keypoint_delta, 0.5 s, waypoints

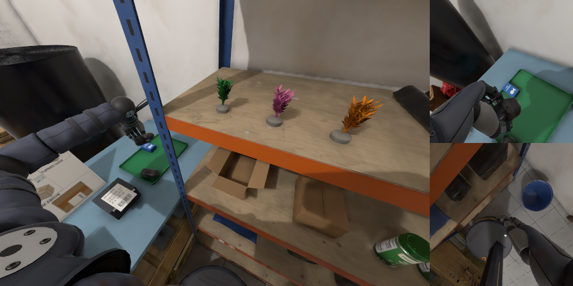R 376 590 -157, -83 47 29, 47 88 -8, 30, tips 56 104 74, 27 144 97, 4 153 102, -18 145 97, -40 122 85. L -337 449 521, 19 98 -1, 70 -15 -70, 37, tips 16 -17 125, 20 -69 125, 4 -69 125, -12 -68 122, -27 -66 109. Base. Head 17 43. Camera 1401, 0 68 73, 100 0 0

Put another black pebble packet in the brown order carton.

R500500500502504499498496500t500500501m500500500l500500500 L485450468475499474521499471t498477495i500513497m500506498r501504499l500501500 B500500500 E500500
